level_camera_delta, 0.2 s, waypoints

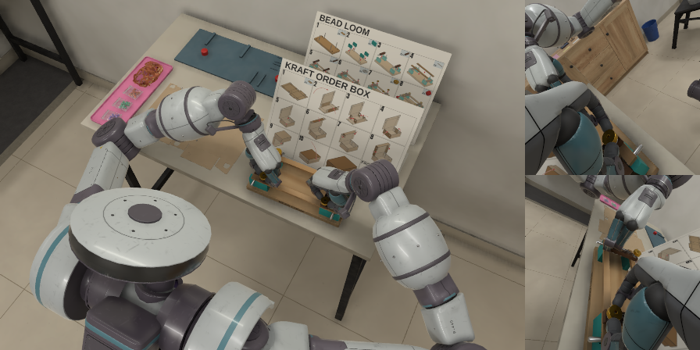R 123 1186 645, 1 100 -1, -67 2 74, 7, tips 23 39 133, 26 78 135, 9 54 85. L -47 1187 733, 1 100 0, -67 0 74, 7, tips 24 -39 133, 26 -79 135, 9 -54 80. Base. Camera 2068, -4 85 53, 100 5 0

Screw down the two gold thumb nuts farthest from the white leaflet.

R499500500502536500493t501501499i501498499m500500501 L502499499500536500498t501499499i500501499m500499501 B500500500
